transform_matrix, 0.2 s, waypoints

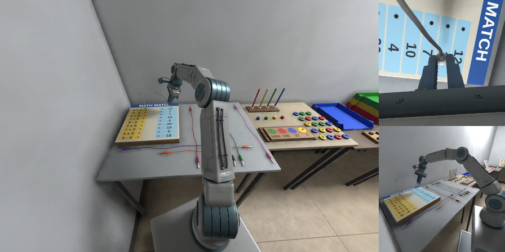R 719 -47 129, 20 29 -94, 98 -8 18, 13. Base. Head -23 43. Camera 0 117 587, 67 -29 -68, -39 -92 0
matrix: 0.028 0.980 0.196 0.719 0.953 -0.085 0.290 -0.047 0.300 0.179 -0.937 0.129; gripper: 0.013
base: 0.000 0.000 0.000
head: -0.406 0.749

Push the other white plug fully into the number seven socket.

matrix: 0.228 0.950 0.213 0.714 0.744 -0.311 0.591 -0.013 0.628 0.023 -0.778 0.126; gripper: 0.000
head: -0.402 0.750
